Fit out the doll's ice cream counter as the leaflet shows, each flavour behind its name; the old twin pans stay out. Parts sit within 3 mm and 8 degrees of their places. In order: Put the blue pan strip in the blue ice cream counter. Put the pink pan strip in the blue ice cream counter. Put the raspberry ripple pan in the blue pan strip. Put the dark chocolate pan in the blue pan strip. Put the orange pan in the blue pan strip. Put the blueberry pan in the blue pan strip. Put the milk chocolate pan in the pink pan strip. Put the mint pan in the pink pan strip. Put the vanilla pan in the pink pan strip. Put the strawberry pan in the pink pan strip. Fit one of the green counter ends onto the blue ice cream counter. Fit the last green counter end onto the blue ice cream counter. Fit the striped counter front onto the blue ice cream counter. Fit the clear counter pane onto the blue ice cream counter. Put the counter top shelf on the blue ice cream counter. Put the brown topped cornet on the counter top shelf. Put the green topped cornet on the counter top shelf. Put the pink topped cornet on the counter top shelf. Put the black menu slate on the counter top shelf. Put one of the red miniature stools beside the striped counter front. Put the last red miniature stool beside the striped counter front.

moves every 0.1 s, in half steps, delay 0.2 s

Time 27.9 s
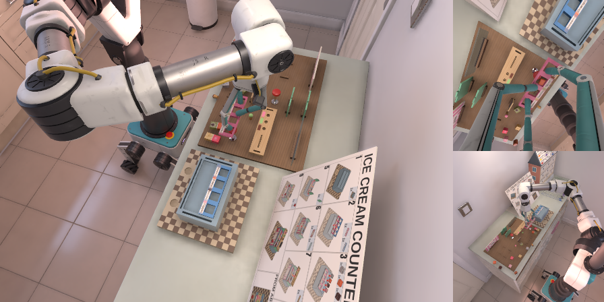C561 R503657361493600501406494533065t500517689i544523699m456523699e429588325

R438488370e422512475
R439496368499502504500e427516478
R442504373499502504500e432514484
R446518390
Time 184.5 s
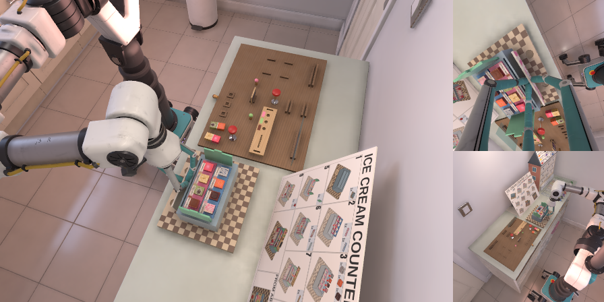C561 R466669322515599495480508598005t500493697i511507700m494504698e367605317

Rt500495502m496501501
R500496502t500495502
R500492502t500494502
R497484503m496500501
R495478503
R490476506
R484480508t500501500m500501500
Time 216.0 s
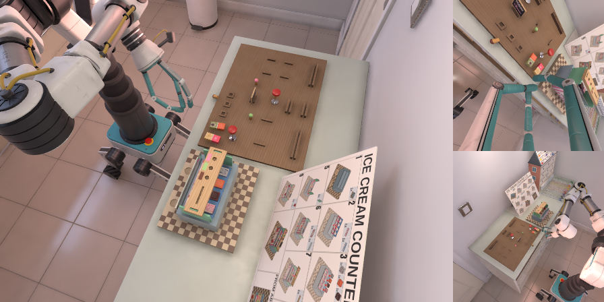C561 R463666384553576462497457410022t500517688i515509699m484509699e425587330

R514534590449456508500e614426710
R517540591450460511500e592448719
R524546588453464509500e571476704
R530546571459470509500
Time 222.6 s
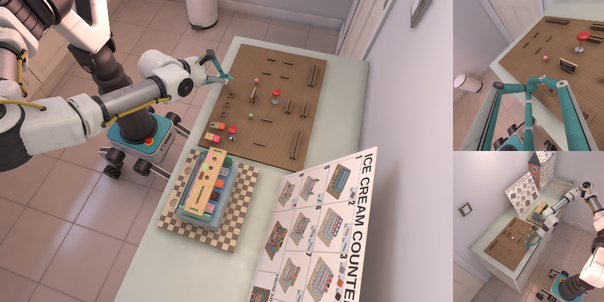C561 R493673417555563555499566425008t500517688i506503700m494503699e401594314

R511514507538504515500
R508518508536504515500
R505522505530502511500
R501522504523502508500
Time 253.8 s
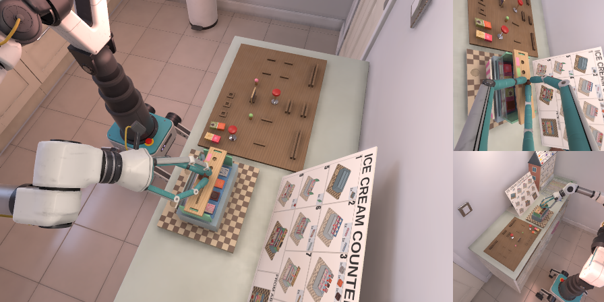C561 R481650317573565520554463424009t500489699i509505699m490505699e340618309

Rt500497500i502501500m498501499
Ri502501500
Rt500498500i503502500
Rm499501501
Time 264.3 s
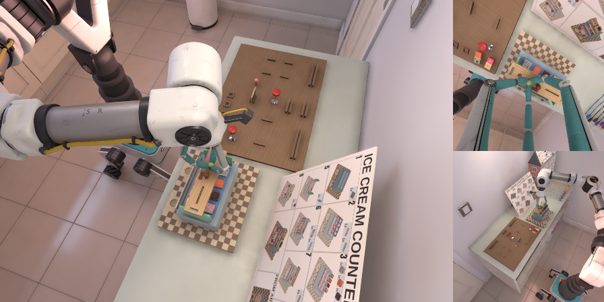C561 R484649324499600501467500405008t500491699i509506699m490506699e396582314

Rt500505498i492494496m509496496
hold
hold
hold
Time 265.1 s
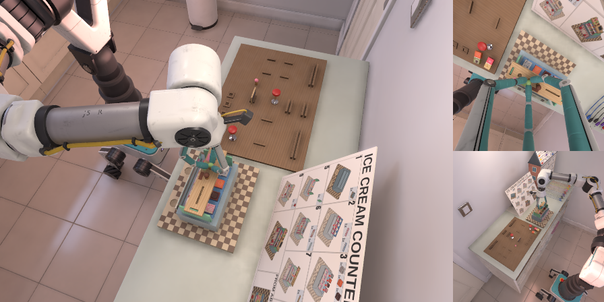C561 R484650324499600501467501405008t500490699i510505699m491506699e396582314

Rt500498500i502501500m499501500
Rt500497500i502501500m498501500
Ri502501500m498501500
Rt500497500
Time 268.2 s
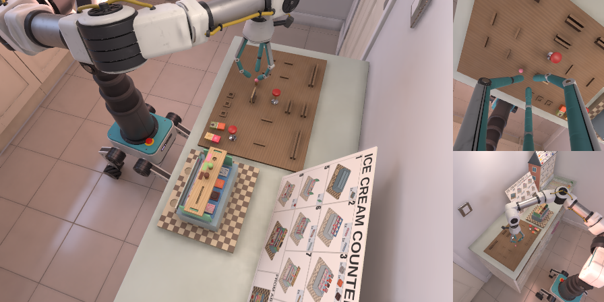C561 R516670414500600499467499406025t500481699i516509699m483510699e448585358

R500524508
R499510504
hold
hold
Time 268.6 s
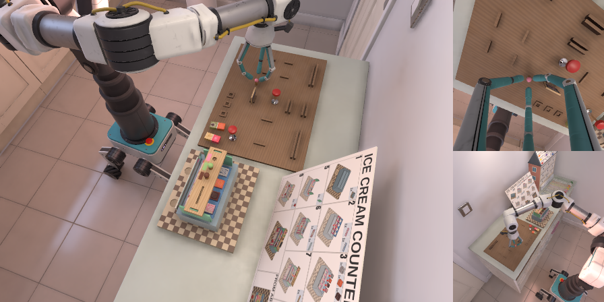C561 R517676417500600500467500406025t500481699i516509699m483510699e450589360

hold
R500508502
R500516502
R500522502
R499520504
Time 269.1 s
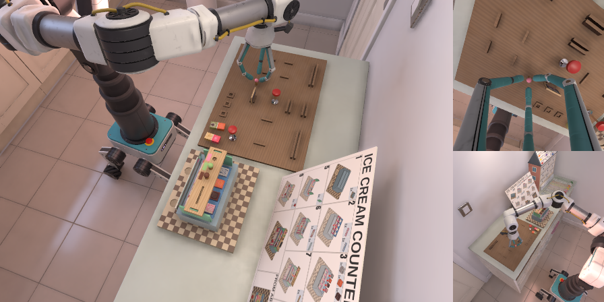C561 R517676417501600500467500405025t500481699i516509699m483510699e450589360

hold
hold
hold
R498498501
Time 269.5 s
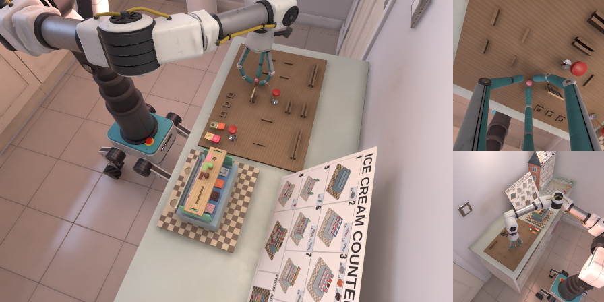C561 R517680417501600500467500405025t500481699i516509699m483510699e450591360

hold
Rt500502500i498499500m501499500
Rt500507500i493496500m506496500
Rt500500501i499499500m501500500
Rt500504499i494496498m506496498
Rt500502500i498499500m501499500
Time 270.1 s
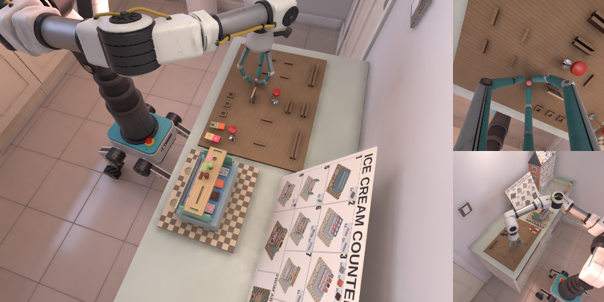C561 R517680417501600500467500405016t500486699i512507699m487508699e450591360

Rt500505500i497499501m502498501
Ri498499501m501499501
Rt500504500m503498500
Rt500502499i497498499m502499499
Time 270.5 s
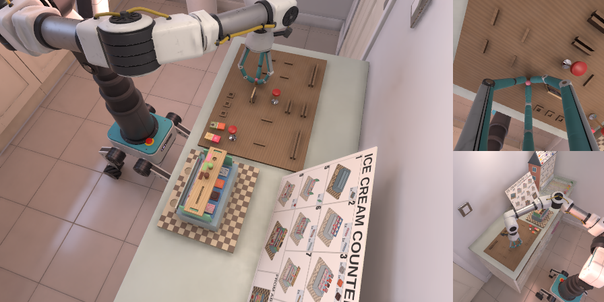C561 R517680417501600500467500405011t500488700i510506700m488506699e450591360

Rt500506498i492496497m507496497
Rt500506497i491495496m509495496
Rt500506498m509495497
Rt500506498
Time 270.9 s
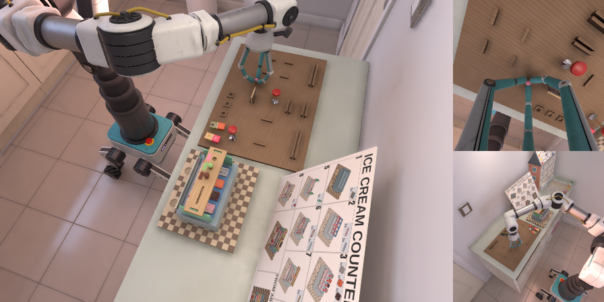C561 R517680417501600500467500405009t500490699i508505699m489506699e450591360

Ri492495497
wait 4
R498500501
hold
hold
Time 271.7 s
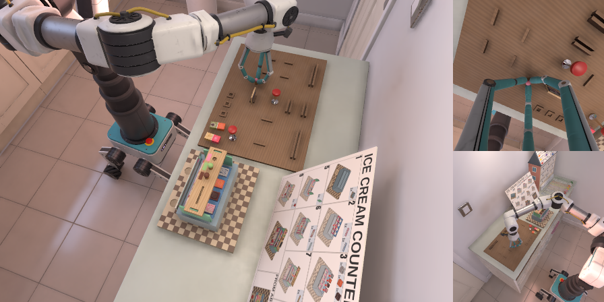C561 R517680417501600500467500405008t500490699i508505699m490506699e450591360

R500488502
R498476501
R496452493e491472494
R489436479
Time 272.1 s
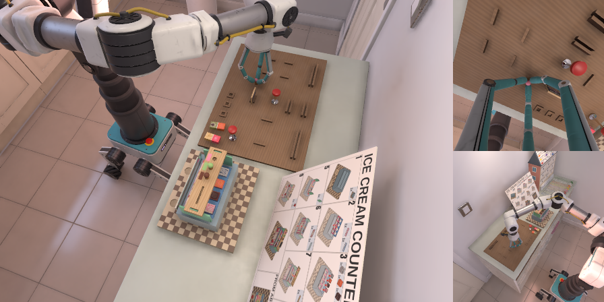C561 R517680417501600500467500405008t500490699i508505699m490506699e450591360

R480422448
R470418419
R461420396
R456428385i493494497
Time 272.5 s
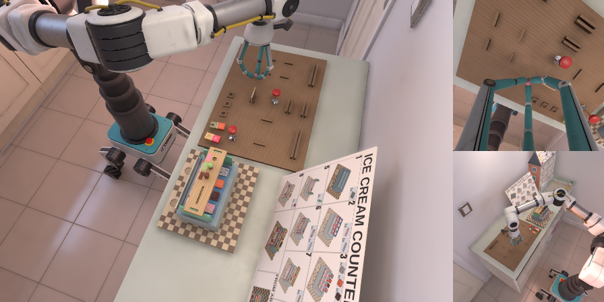C561 R516670413501600500467500406008t500490699i508505699m490506699e447585357

R455436380
R456442376e422480422
R454448376e421482428
R454450374500500500500
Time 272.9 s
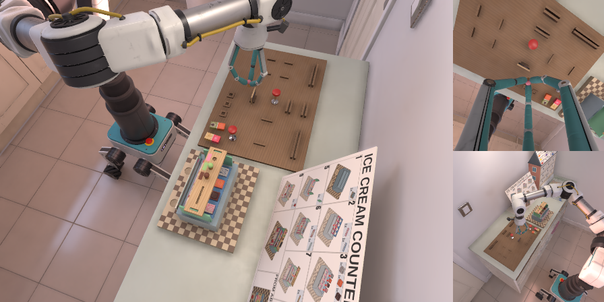C561 R509657393501600500467501405008t500490699i508505699m490506699e435579342

R452454373
R453456371
R453460371
R452464373e421502452
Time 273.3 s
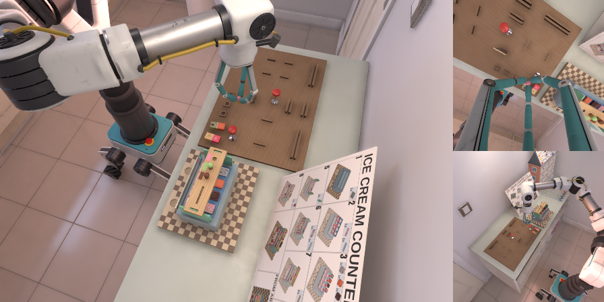C561 R500648368502600501467501405008t500490699i508505699m490506699e417576326

R452470373e426506458
R452480375e429508462
R460498394
R469516416500500500500
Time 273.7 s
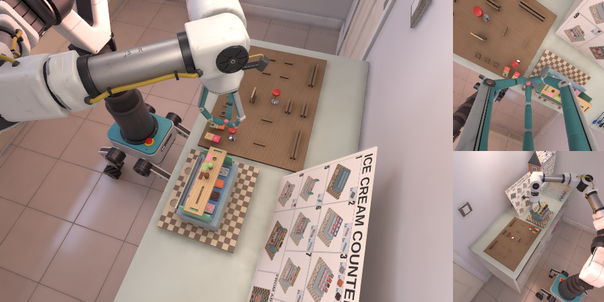C561 R491642345502600501467501405008t500490699i508505699m490506699e403577319

R481528452
R491530477
R497520495
hold
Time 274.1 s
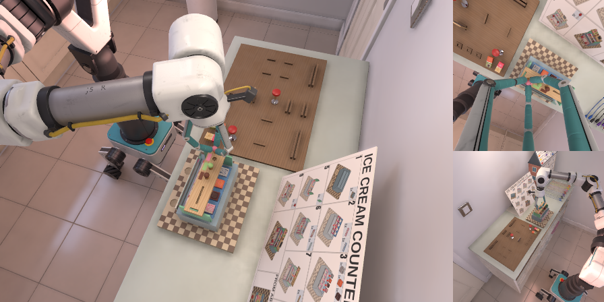C561 R486644331502600501467502405008t500490699i508505699m490506699e397580315

R499500504498500500500
hold
hold
hold
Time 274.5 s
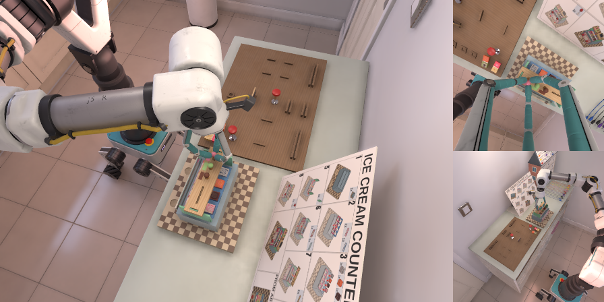C561 R486647330502600501467501405008t500490699i508505699m490506699e397581315

hold
Ri492495497m507494497
hold
hold
R497500503
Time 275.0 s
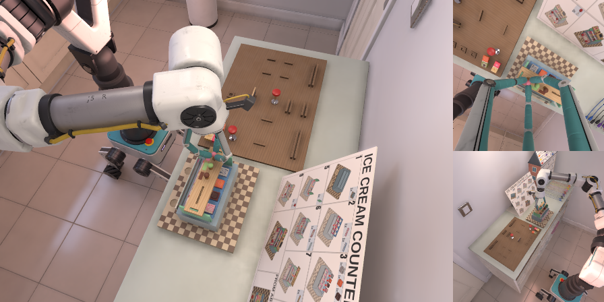C561 R486647330502600501467501405008t500490699i508505699m490505699e397581315

R495500503500498500500
R496502501
R498502501
R500504502m508496497
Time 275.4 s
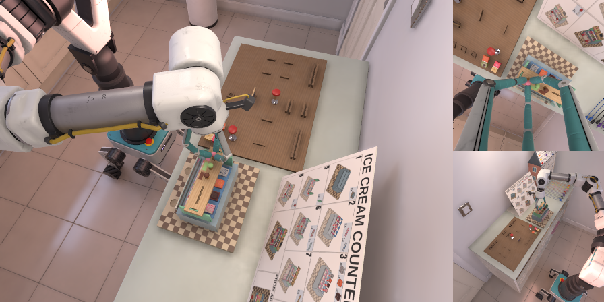C561 R486647330502600501468501405008t500490699i508505699m489505699e397581315

R499504504
R499504504
R499504504
hold
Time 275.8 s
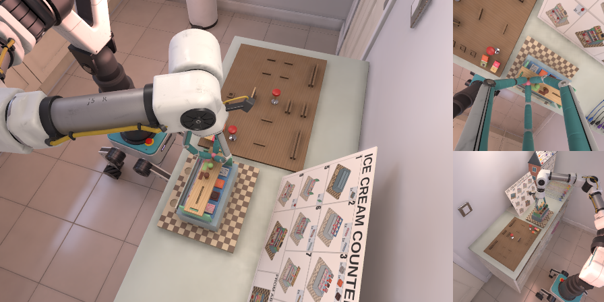C561 R486648330502600501468501405008t500490699i508505699m490505699e397582315

R499502504
hold
R500500502
R500498502
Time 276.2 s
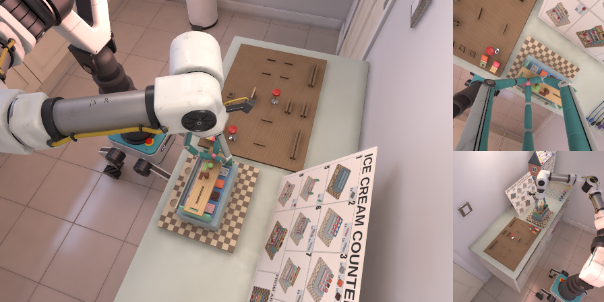C561 R486650330502600501468501405008t500490699i508505699m490505699e397582314

hold
hold
Rt500503499i496497498m504498498
Rt500499500i500500501m500500501
Ri501500500m499500500
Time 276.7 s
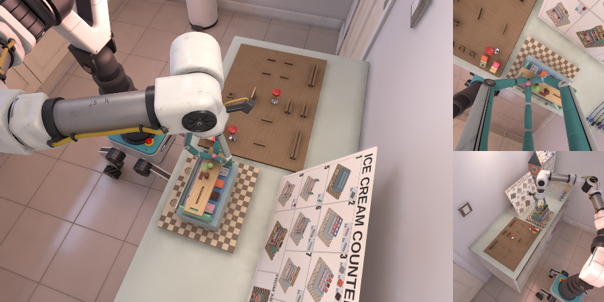C561 R486650330502600501468501405008t500490699i508505699m489505699e397582314

Rt500498500i501501500m499501500
Rt500498500i502501499m498501499
Rt500497500i502502500m498501500
Ri503502500
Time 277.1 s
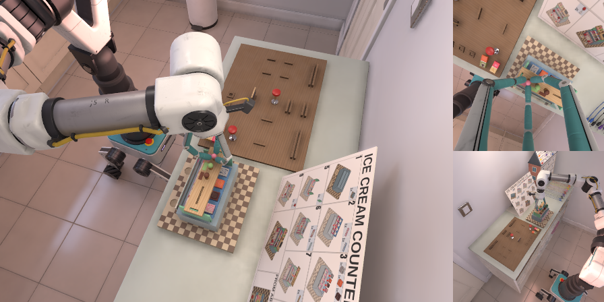C561 R486650330502600501468501405012t500487699i510506699m488506699e397582314

Ri503502500m499501500
Rt500499500
Rm500501500
hold
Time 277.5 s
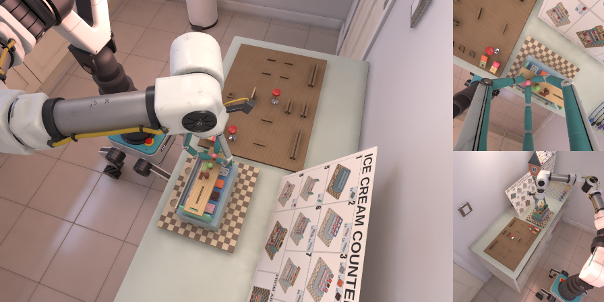C561 R486650330502600501468501405019t500484699i514508699m486508699e397582314

hold
R499484504500502500500
R502472509500506500500
R508462527500512500500
R515462549500522500500
R527474576500534500500e538476523
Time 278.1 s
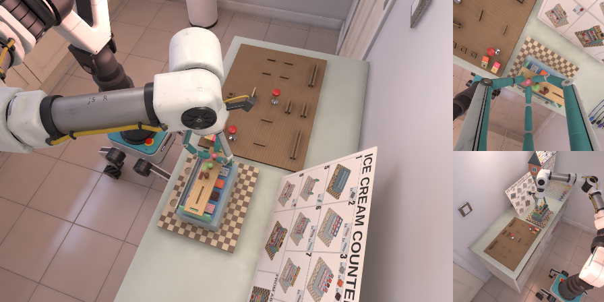C561 R486647330502600501466501406019t500484699i514508699m486508699e397581315

R534488597500546502500
R538504606500554502500
R538514606500558502500
R535522603502562500500
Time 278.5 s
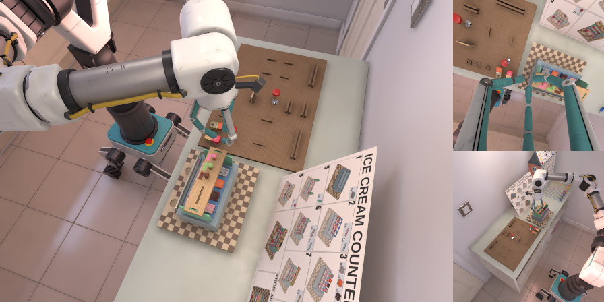C561 R491643343501600500447501415019t500484699i514508699m486508699e403577319

R534524599502564500500
R534528597500566500500e556494540
R534528597500566500500e557492545
R534530597500566500500
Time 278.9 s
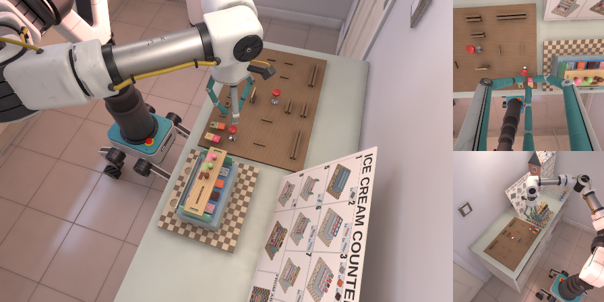C561 R498647361500600500419500441019t500484699i514508699m486508699e414576325

R533532594500566500500
R533536594500564500500
R534538597500564500500
R533546596500562500500
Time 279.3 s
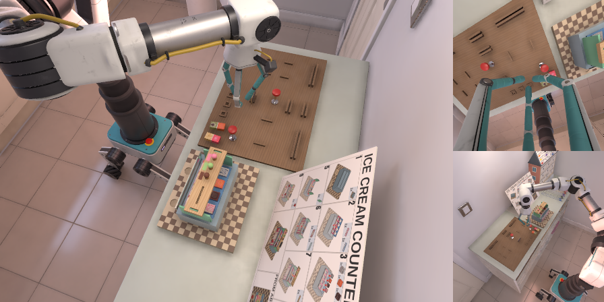C561 R504653377500600500403500477019t500484699i514508699m486508699e425574334

R533554594500558500500
R529564585500550500500
R524568572500542498500e545528546
R514560546500530498500e528524527
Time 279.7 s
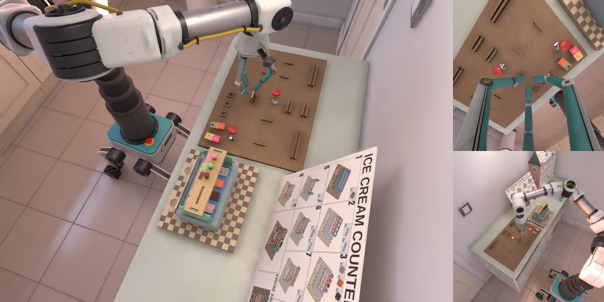C561 R511664395499600500402499518019t500484699i514508699m486508699e438577347

R507546524e516520512
R500526508
R499512504500502500500
hold
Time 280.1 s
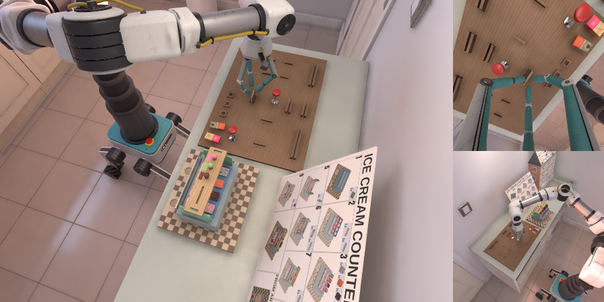C561 R513673401499600500405500530019t500484699i514508699m486508699e442581351

hold
hold
R500510502t500497500i502501500m498501500
R500522502
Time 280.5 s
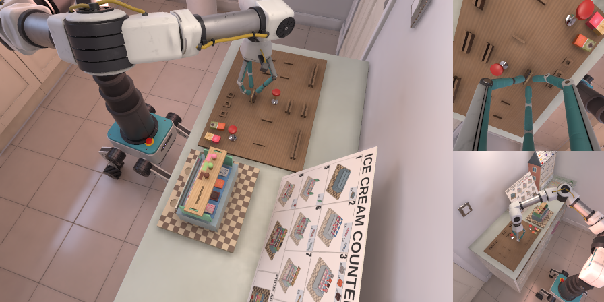C561 R513673401499600500405499531019t500484699i514508699m486508699e442581351

R498528501
R498524501
R498514501
hold
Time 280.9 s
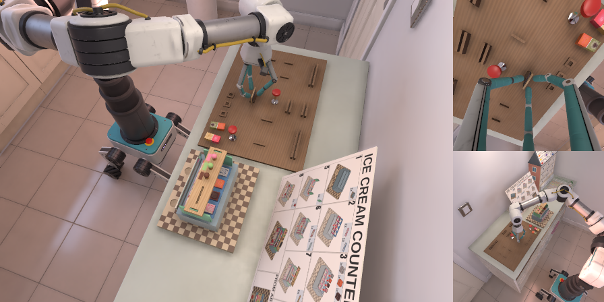C561 R513677401499600500405499531024t500481699i515509699m484509699e443583351

hold
R499498504
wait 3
Rt500504500i496498500m504498500
hold
Rt500504500i497498500
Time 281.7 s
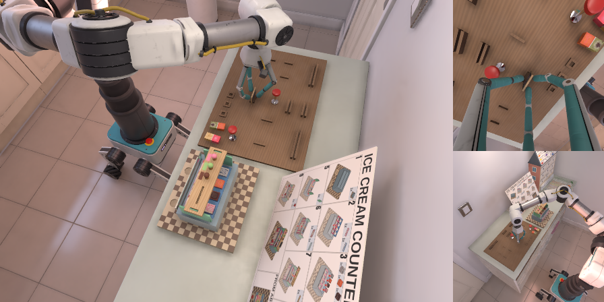C561 R513679401499600500405499531024t500481699i516509699m484509699e443584351

Rt500504500i497497500m504498500
Rt500504500i497497500
Rt500504500i496498500m503498500
Rt500504500i496498500m504498500
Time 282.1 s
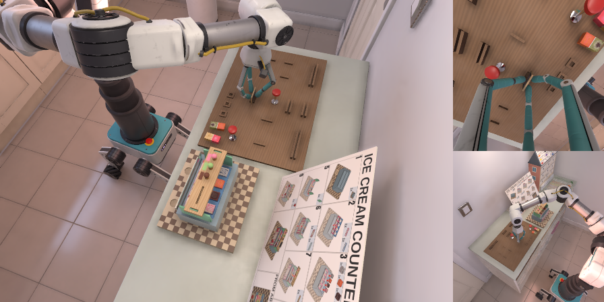C561 R513679401499600500405499531014t500486699i512507699m489507699e443584351

Rt500504500i496498500
Rt500499500i496498500m504497500
Ri501500500m504497500
Rm504497500
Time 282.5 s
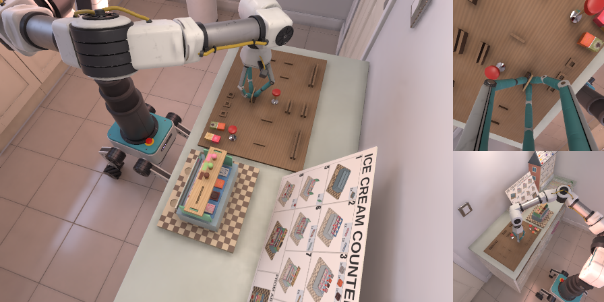C561 R513679401499600500405499531005t500490700i507505700m493505699e443584351

Rt500504499i496497498m503498498
Rt500509497i490494496m507495496
Ri490494496
hold
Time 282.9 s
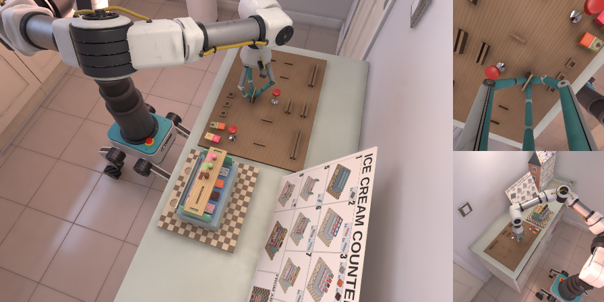C561 R513679401499600500405499531003t500489699i507504699m496503699e443584351

hold
R500488502
R498474500
R494454490
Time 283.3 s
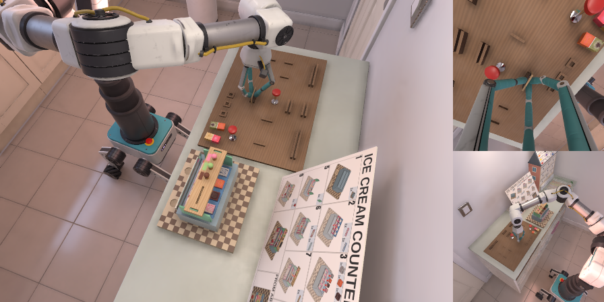C561 R513679401499600500405499531001t500490699i505503699m496503699e443584351

R487438476
R478426447
R468420420
R458422400500500500500
